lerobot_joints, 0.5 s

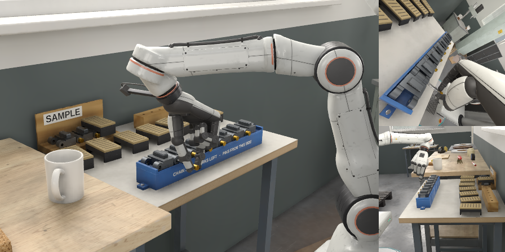R joints -37 11 86 -80 148 60, 433 197 66, -23 7 -97, -3 -100 -7, 0, tips 22 51 175, 23 81 177, 9 64 89, -14 61 80, -31 59 72. Torso joints 253. Base. Camera -295 1049 538, 63 -71 -32, -75 -66 2
{"j1.pos": -36.6, "j2.pos": 11.0, "j3.pos": 85.6, "j4.pos": -80.2, "j5.pos": 148.5, "j6.pos": 60.1, "grip.pos": 0, "thumb_x.pos": 21.9, "thumb_y.pos": 51.0, "thumb_z.pos": 175.5, "index_x.pos": 23.1, "index_y.pos": 81.5, "index_z.pos": 177.0, "middle_x.pos": 9.2, "middle_y.pos": 63.6, "middle_z.pos": 89.1, "ring_x.pos": -14.1, "ring_y.pos": 60.6, "ring_z.pos": 79.7, "little_x.pos": -31.4, "little_y.pos": 59.2, "little_z.pos": 72.4, "t1.pos": 253.1, "forward.pos": 0.0, "left.pos": 0.0, "turn_left.pos": 0.0}

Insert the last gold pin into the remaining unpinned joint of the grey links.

{"j1.pos": -36.5, "j2.pos": 12.2, "j3.pos": 84.1, "j4.pos": -81.3, "j5.pos": 149.3, "j6.pos": 59.8, "grip.pos": 0, "thumb_x.pos": 23.8, "thumb_y.pos": 58.0, "thumb_z.pos": 173.5, "index_x.pos": 23.7, "index_y.pos": 75.9, "index_z.pos": 175.4, "middle_x.pos": 9.1, "middle_y.pos": 63.2, "middle_z.pos": 89.5, "ring_x.pos": -15.0, "ring_y.pos": 61.6, "ring_z.pos": 78.7, "little_x.pos": -30.4, "little_y.pos": 59.2, "little_z.pos": 72.8, "t1.pos": 253.1, "forward.pos": 0.0, "left.pos": 0.0, "turn_left.pos": 0.0}
